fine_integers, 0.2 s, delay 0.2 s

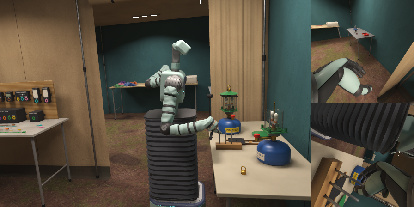R 336 -248 121, 70 47 -53, -55 83 0, 17, tips 13 25 105, 18 54 105, 4 54 105. L -4 621 387, 65 -19 -74, -8 -98 19, 30, tips 13 -18 104, 18 -61 105, 3 -60 105. Base. Camera 244 -1858 638, -20 96 -18, 98 19 -7
33615,-24823,12064,-6197,20615,3461,1667,1269,2467,10462,1779,5399,10501,357,5389,10499,-384,62145,38748,27513,-64,10236,3006,1276,-1792,10426,1778,-6068,10524,343,-6048,10544,0,0,0

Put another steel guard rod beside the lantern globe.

33647,-24837,12075,-6196,20615,3459,612,1286,3173,10364,1778,4991,10432,359,4965,10285,-385,62135,38754,27524,-66,10226,3023,1288,-1768,10428,1774,-6020,10522,346,-6104,10539,2,-4,3
